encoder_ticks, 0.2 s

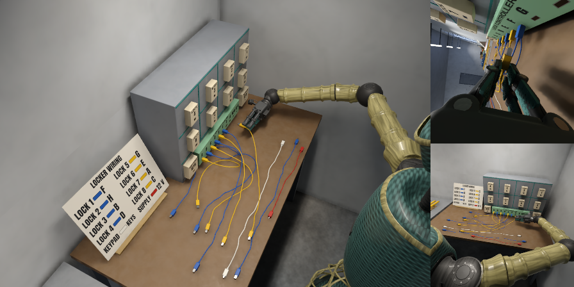R joints 92 65 70 77 -2 -67 -15, 813 -397 88, 14 96 -23, -1 -23 -97, 14. Torso joints 546. Base. Camera 295 818 1265, 36 -61 -71, -86 -51 0
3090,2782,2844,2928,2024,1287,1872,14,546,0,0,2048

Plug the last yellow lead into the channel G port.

3021,2734,2870,2841,2113,1193,1809,0,546,0,0,2048
